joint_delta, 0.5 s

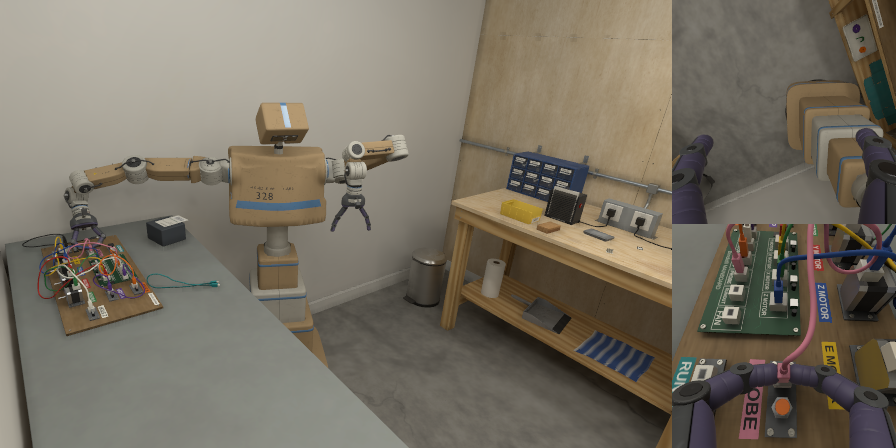R joints 64 98 -94 35 -58 73 109, 208 -726 38, 65 30 -69, 42 -91 1, 4, tips 0 -11 129, 0 10 131. L joints 132 41 -104 125 -83 32 -97, 313 262 145, 0 0 -100, 0 -100 0, 126, tips 0 75 146, 0 -74 147. Torso joints 483. Base. Camera 1847 -171 814, -90 22 -38, 21 98 6

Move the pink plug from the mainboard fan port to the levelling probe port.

R478498526514494467506496t500515490i500474479 L501498501500500501502500
